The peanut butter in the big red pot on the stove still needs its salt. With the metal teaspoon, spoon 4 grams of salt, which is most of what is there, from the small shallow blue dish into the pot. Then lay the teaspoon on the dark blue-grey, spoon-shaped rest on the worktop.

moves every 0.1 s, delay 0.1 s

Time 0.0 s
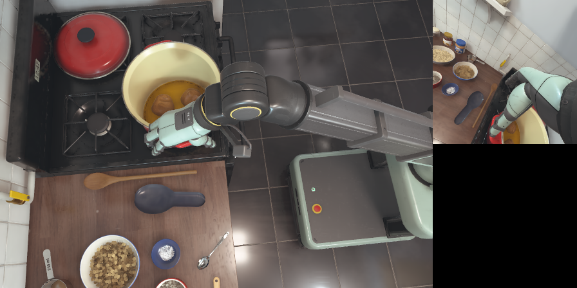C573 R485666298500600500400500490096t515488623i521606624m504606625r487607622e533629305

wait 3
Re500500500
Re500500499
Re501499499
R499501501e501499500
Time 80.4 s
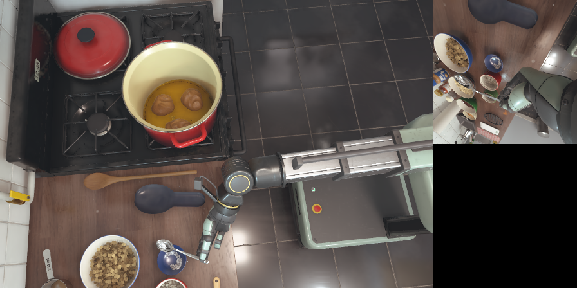C573 R493716245464505407496600507000t514540624i524550626m507552625r489543556e542685294

R498451554499515501500
R497459563499514500500
R497466572498513499500
R497470579498513498500
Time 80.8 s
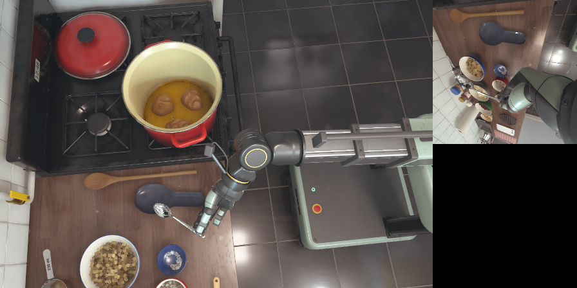C573 R492700263448504414496600507000t514540624i524550626m507552625r489543556e547673306

R498476582498512497500
R498481582497510496500
R498484581496508493500
R498486578494507489500
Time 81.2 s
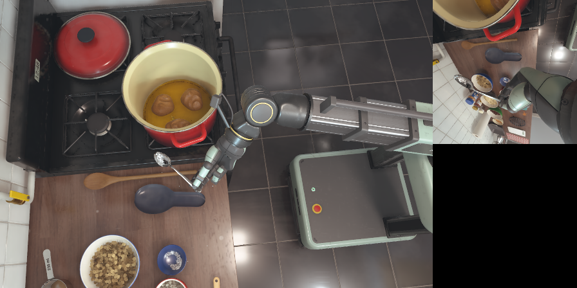C573 R490692290438504422501600505000t514540624i524550626m507552625r489543556e548667326

R498484571491505484500t502518493m498491495
R498482564487504480500
R496481553479503476500
R493483544470504473500
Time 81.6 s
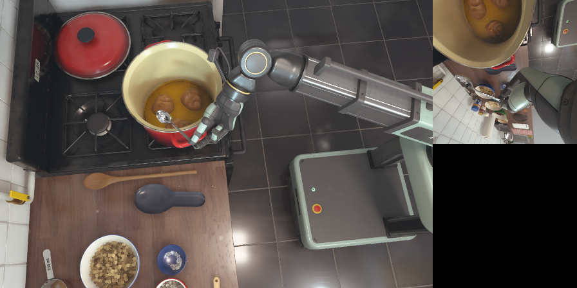C573 R489687313434508425518598494000t514540624i524550626m505552625r489543556e542661346

R489486537462505471500m501493496
R485489532458507471500
R483492529459507472500
R483493525462508474500m499491495
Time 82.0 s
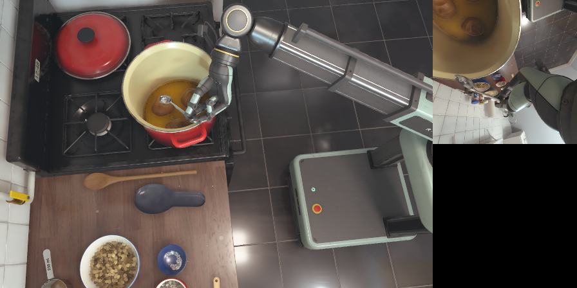C573 R486683325430500428546577456000t514540624i524550626m507553625r489543556e532665364

R483495521466508476500
R485496518471508479500
R489497512480506486500
R494499507489503492500
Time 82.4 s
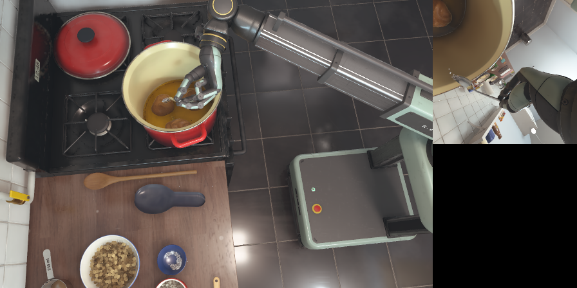C573 R480681332423495436557541429000t514540624i524550626m506552625r489543556e527672373

hold
hold
hold
hold
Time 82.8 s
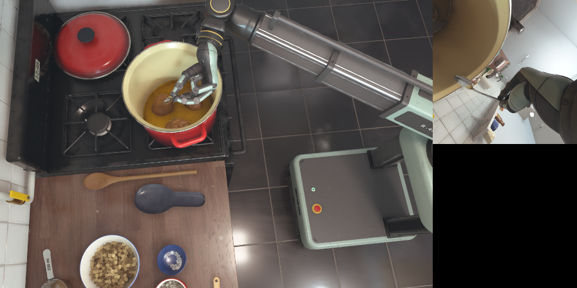C573 R479681333422495438557534425000t514540624i524550626m506552625r489543556e526673374

hold
hold
hold
hold
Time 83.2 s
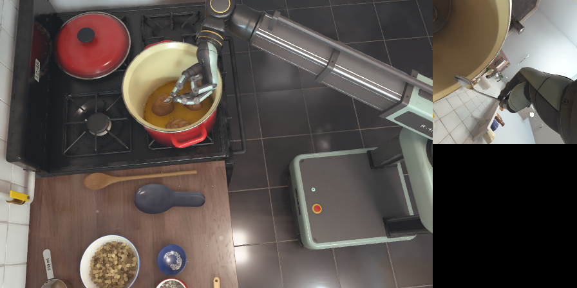C573 R479681333422494437557534425000t514540624i524550626m506552625r489543556e526673374

hold
hold
hold
hold
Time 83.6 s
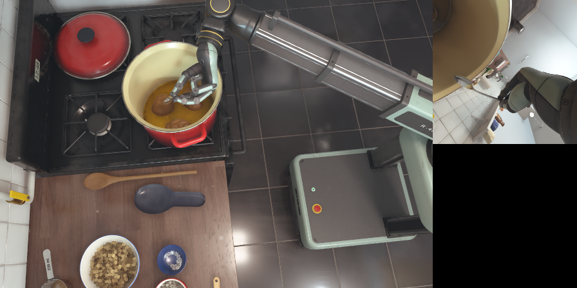C573 R479681333422494437557534425000t514540624i524550626m506552625r489543556e526673374

hold
hold
hold
hold
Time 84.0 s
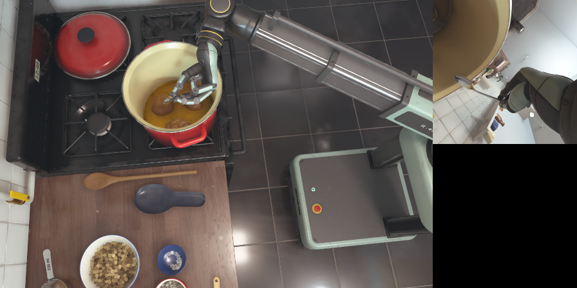C573 R479681333422494437557534425000t514540624i524550626m506552625r489543556e526673374

hold
hold
hold
hold
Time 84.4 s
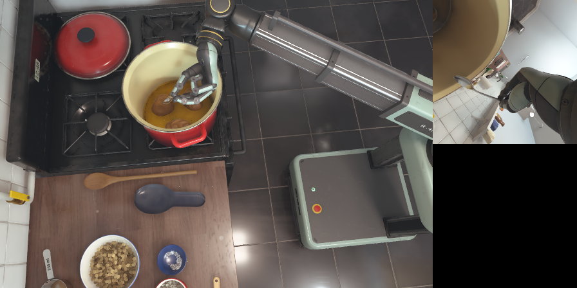C573 R479681333422494437557534425000t514540624i524550626m506552625r489543556e526673374

hold
hold
R504493488507497505500
R508488476515493511500
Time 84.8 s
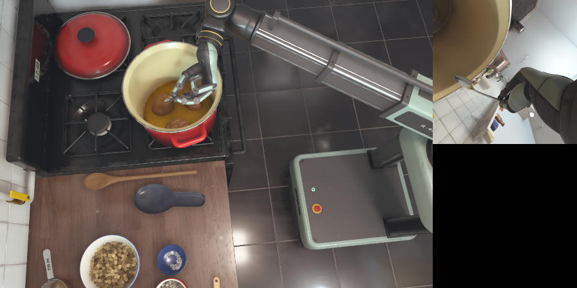C573 R479681333422494437557534426000t514540624i524550626m506552625r489543556e526673374

R512488461523488515500
R514494452529485516500
R515505440535479517500
R516514432539473518500
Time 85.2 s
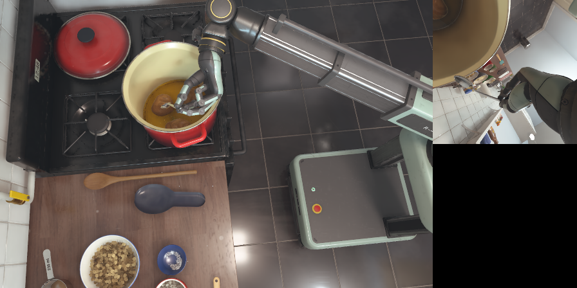C573 R483678320431499427558560445000t514540624i524550626m506552625r489543556e527662360

R516519427542467517500
R515519428542462515500
R513519436540460510500
R510521445536459507500
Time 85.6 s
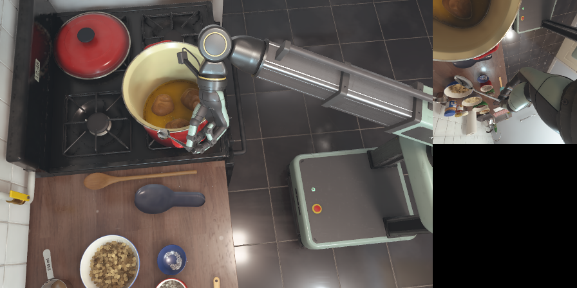C573 R490685297459525412553585500000t514540624i524550626m506552625r489543556e522652332

R507528456534459507500
R504536462532458508500t501517494m499492496
R501542468531457508500
R497544471530455505500
